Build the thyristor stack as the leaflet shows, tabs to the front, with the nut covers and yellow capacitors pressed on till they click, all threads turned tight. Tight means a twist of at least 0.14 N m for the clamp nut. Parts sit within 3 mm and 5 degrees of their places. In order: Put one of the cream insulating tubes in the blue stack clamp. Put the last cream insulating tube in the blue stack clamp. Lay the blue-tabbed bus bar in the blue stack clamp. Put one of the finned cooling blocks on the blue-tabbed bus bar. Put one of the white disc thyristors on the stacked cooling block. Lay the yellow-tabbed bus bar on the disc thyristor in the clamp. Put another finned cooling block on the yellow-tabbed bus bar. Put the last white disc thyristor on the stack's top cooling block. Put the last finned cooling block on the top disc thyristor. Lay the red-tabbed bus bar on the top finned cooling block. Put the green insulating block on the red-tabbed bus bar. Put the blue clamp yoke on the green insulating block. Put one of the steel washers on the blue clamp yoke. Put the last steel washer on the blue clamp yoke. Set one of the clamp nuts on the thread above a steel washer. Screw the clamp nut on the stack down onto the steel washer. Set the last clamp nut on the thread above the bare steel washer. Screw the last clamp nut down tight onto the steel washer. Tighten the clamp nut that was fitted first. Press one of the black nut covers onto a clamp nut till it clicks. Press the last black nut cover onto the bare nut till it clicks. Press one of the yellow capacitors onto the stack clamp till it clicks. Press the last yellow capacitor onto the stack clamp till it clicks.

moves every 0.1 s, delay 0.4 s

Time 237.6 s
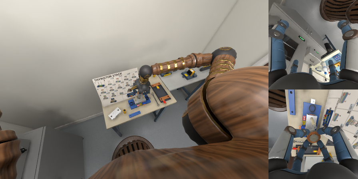C555 R513672359494599510523492597043t500470678i533500678m499533678r470500678e618579354 L370583204500600500593500538196t500610679i610500679m500390679r390500679e382519305 E478555

hold
hold
hold
R502501499500500501500
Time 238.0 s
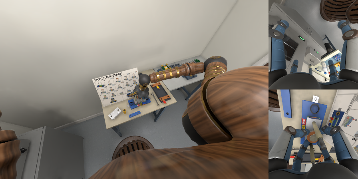C555 R513688358494599510523492597043t500470678i533499678m499533678r470500678e617588353 L370582204500600500593500538196t500610679i610500679m500390679r390500679e382519305 E478555

R502504498501500502500
R502506498
R501506498
hold
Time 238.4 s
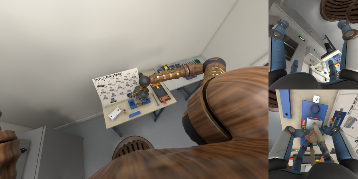C555 R513689358493599510523492597043t500470678i533499678m499533678r470500678e618588353 L370583204500600500593500538196t500610679i610500679m500390679r390500679e382519305 E478555

hold
hold
R500500499t499510495i484500493m501484493r515500493
Rt500503499i494500498m500494498r505500498
